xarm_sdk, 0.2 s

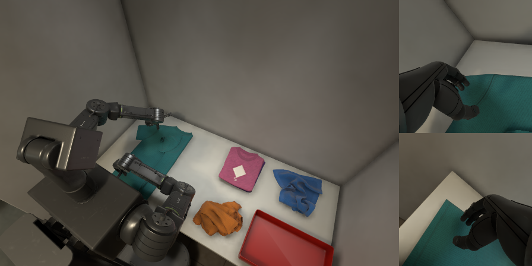R 255 251 66, 0 -1 -100, 5 100 -1, 29, tips 12 18 105, 18 60 106, 3 60 105, -10 61 102, -24 62 92. L 592 302 77, -1 0 -100, -30 -95 1, 39, tips 13 -14 104, 18 -65 105, 3 -66 105, -11 -66 102, -24 -67 92. Base. Camera 24 -388 1069, 52 34 -78, 53 -85 -1
right.set_servo_cartesian([255.1, 251.3, 65.9, -179.7, -0.1, 177.1])
right.set_gripper_position(308)
right.move_thumb(12.5, 18.4, 104.8)
right.move_index(17.7, 60.1, 105.6)
right.move_middle(3.2, 60.3, 105.3)
right.move_ring(-10.3, 60.8, 102.1)
right.move_little(-23.6, 62.3, 92.0)
left.set_servo_cartesian([592.2, 301.5, 76.9, 179.7, 0.4, -17.5])
left.set_gripper_position(414)
left.move_thumb(12.5, -13.6, 104.3)
left.move_index(17.8, -65.4, 105.1)
left.move_middle(3.4, -65.6, 105.5)
left.move_ring(-10.9, -65.8, 102.3)
left.move_little(-23.6, -67.4, 91.8)
base.move(0.0, 0.0, 0.0)

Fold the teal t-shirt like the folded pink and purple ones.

right.set_servo_cartesian([254.6, 251.1, 66.1, -179.7, 0.0, 177.3])
right.set_gripper_position(305)
right.move_thumb(12.3, 17.8, 104.7)
right.move_index(17.8, 60.0, 105.6)
right.move_middle(3.2, 60.6, 105.3)
right.move_ring(-10.3, 61.2, 102.1)
right.move_little(-23.5, 63.0, 92.0)
left.set_servo_cartesian([591.8, 301.2, 77.5, 179.7, 0.3, -17.5])
left.set_gripper_position(417)
left.move_thumb(12.6, -13.7, 104.3)
left.move_index(17.8, -65.5, 105.1)
left.move_middle(3.4, -64.8, 105.4)
left.move_ring(-10.8, -65.3, 102.4)
left.move_little(-23.5, -66.8, 91.7)
base.move(2.8, 6.3, 4.0)
